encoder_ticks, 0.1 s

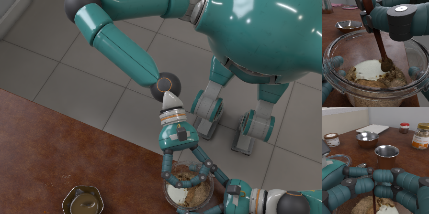R joints -34 138 86 121 -143 36 -14, 612 -34 107, 75 58 -31, 62 -78 3, 0, tips 0 -10 129, 12 5 130, -12 5 130. L joints 93 54 -32 101 -75 49 -122, 599 -35 37, 14 -94 -31, -99 -15 0, 94, tips 0 58 146, 12 -54 147, -12 -52 147. Torso joints 172. Camera 848 -16 918, -43 -17 -89, -40 92 1
1658,3619,3032,3423,423,2452,1890,0,0,-10,129,12,5,130,-12,5,130,3101,2662,1680,3195,1194,2605,664,94,0,58,146,12,-54,147,-12,-52,147,172

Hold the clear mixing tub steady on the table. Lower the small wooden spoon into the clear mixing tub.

1638,3621,3031,3428,389,2453,1911,0,0,-7,127,12,3,128,-12,2,129,3101,2662,1680,3195,1194,2605,663,79,0,50,147,12,-48,147,-12,-47,147,172
